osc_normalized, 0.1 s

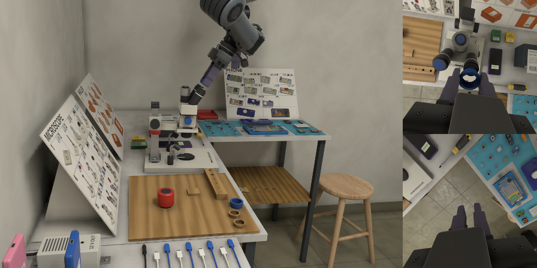R 300 -300 335, 0 0 -100, 0 -100 0, 17. L 338 -29 302, 46 24 -86, 45 -89 0, 37. Base. Camera -65 1187 515, 30 -90 -31, -94 -33 5

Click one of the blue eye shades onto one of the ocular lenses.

[0.000, 0.000, 0.000, 0.000, 0.000, 0.000, 0.63, 0.006, 0.003, 0.002, 0.000, 0.000, 0.000, 1.00, 0.000, 0.000, 0.000]
